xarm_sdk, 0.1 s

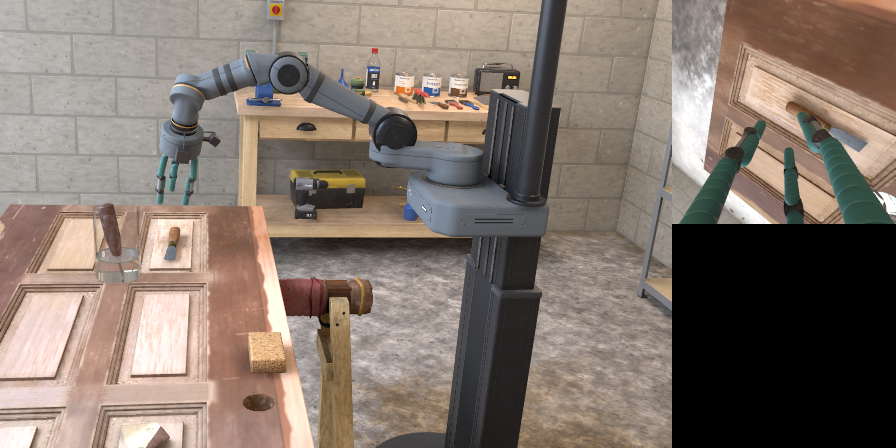R 737 -181 1017, 14 -33 -93, -89 37 -26, 58. Base. Camera 682 1789 1625, -18 -93 -32, -98 17 6
arm.set_servo_cartesian([736.6, -181.0, 1017.0, -164.3, -13.8, -116.3])
arm.set_gripper_position(382)
base.move(0.0, 0.0, 0.0)

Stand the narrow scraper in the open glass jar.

arm.set_servo_cartesian([729.2, -198.7, 985.1, -169.0, -11.3, -120.8])
base.move(0.0, 0.2, 0.0)
